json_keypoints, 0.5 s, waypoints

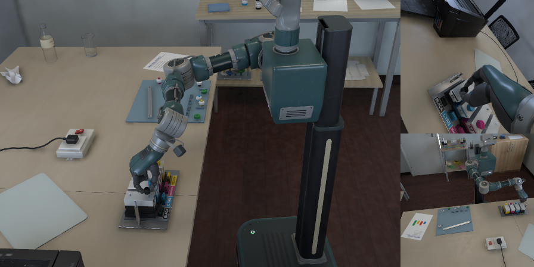R 505 259 866, 0 0 -100, 93 37 0, 4, tips 16 34 124, 16 62 125, 7 45 63, -10 43 56, -22 42 51. Base. Camera 335 1285 1768, 0 -82 -57, -100 3 -5
{"arm": {"points": [504.5, 258.8, 985.5, 493.5, 254.1, 865.5, 515.8, 263.2, 865.6], "thumb": [16.4, 34.5, 123.9], "index": [15.5, 62.5, 125.0], "middle": [6.8, 44.6, 63.1], "ring": [-9.9, 43.1, 55.9], "little": [-21.9, 42.1, 51.0]}, "base": [0.0, 0.0, 0.000]}

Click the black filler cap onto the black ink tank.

{"arm": {"points": [503.4, 257.2, 983.3, 495.1, 252.7, 863.3, 513.7, 260.2, 863.4], "thumb": [17.1, 49.5, 118.9], "index": [18.2, 46.3, 119.5], "middle": [6.7, 44.2, 63.1], "ring": [-10.2, 42.5, 56.0], "little": [-21.4, 41.7, 51.0]}}
